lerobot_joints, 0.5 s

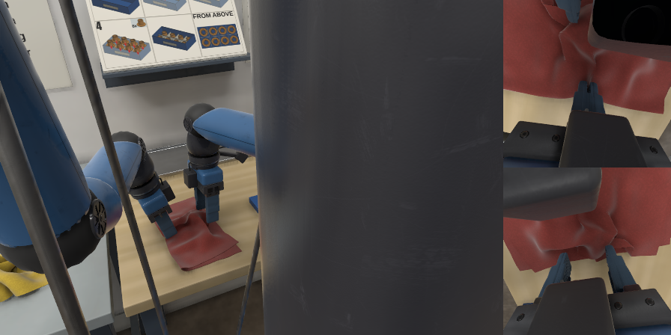R joints -24 11 77 4 -87 -74, 466 -29 40, -1 7 -100, 99 13 0, 53. L joints -15 5 81 12 -81 -69, 456 68 21, 3 -23 -97, -99 -13 0, 3. Torso joints 842. Base. Camera -196 108 500, 82 -32 -47, -39 -92 -5
{"right_j1.pos": -23.8, "right_j2.pos": 11.2, "right_j3.pos": 77.4, "right_j4.pos": 4.0, "right_j5.pos": -87.4, "right_j6.pos": -73.7, "right_grip.pos": 57, "left_j1.pos": -14.7, "left_j2.pos": 4.7, "left_j3.pos": 81.3, "left_j4.pos": 12.5, "left_j5.pos": -81.1, "left_j6.pos": -69.3, "left_grip.pos": 3, "t1.pos": 841.9, "forward.pos": 0.0, "left.pos": 0.0, "turn_left.pos": 0.0}

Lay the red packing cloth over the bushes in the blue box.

{"right_j1.pos": -22.3, "right_j2.pos": 11.4, "right_j3.pos": 74.7, "right_j4.pos": 6.5, "right_j5.pos": -84.3, "right_j6.pos": -75.6, "right_grip.pos": 57, "left_j1.pos": -14.7, "left_j2.pos": 4.8, "left_j3.pos": 81.2, "left_j4.pos": 12.5, "left_j5.pos": -81.0, "left_j6.pos": -69.3, "left_grip.pos": 0, "t1.pos": 841.9, "forward.pos": 0.0, "left.pos": -0.1, "turn_left.pos": 0.0}
